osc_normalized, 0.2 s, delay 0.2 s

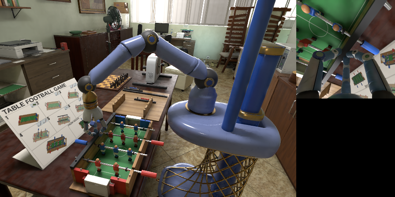R 530 291 101, -4 0 -100, 100 6 -4, 9, tips 0 -19 146, 6 7 143, -7 7 143. Base. Camera 130 840 620, 23 -86 -45, -96 -27 3

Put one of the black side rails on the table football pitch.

[0.001, 0.000, -0.011, 0.000, 0.000, 0.000, 1.00, 0.000, 0.000, 0.000, 0.000, 0.000, 0.000, 0.000, 0.000, 0.000, 0.000, 0.000, 0.000]
